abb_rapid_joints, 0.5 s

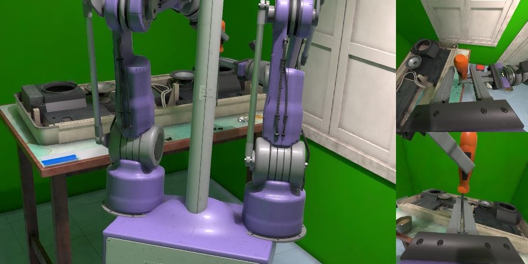R joints -8 9 127 95 52 79, 482 90 273, 50 87 0, 87 -50 0, 4. L joints 0 -15 83 37 41 130, 478 86 352, 67 -39 -63, -50 -86 0, 37. Torso joints 272. Camera -1239 -257 740, 90 21 -38, 24 -97 3
T_ROB_R: MoveAbsJ [-8.4,8.9,126.5,95.4,52.3,79.5], vmax, fine, tool0;
T_ROB_R: g_MoveTo 4.1;
T_ROB_L: MoveAbsJ [0.4,-15.2,83.0,37.1,40.8,129.8], vmax, fine, tool0;
T_ROB_L: g_MoveTo 36.6;
Set_torso [271.8];

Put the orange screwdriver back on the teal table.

T_ROB_R: g_MoveTo 0.0;
T_ROB_L: MoveAbsJ [3.6,-19.2,90.2,58.9,36.3,111.5], vmax, fine, tool0;
